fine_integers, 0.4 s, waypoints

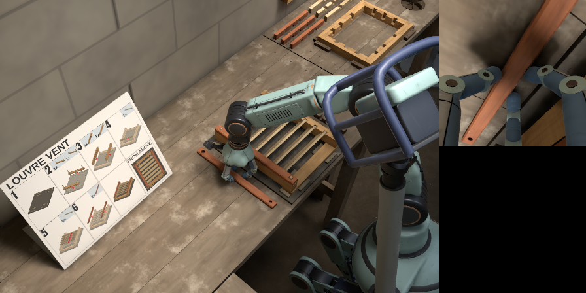R 426 179 14, 0 1 -100, -7 -100 -1, 32, tips 0 -24 147, 21 13 147, -20 13 147. Base. Camera -85 901 1260, 39 -49 -78, -78 -63 0
42601,17905,1356,-31336,1115,-5,3195,0,-2390,14748,2052,1271,14721,-2014,1285,14724,0,0,0

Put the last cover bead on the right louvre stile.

42589,17847,2910,-31314,1113,-148,1521,0,-1895,14458,1625,854,14426,-1547,848,14462,-7,-1,0
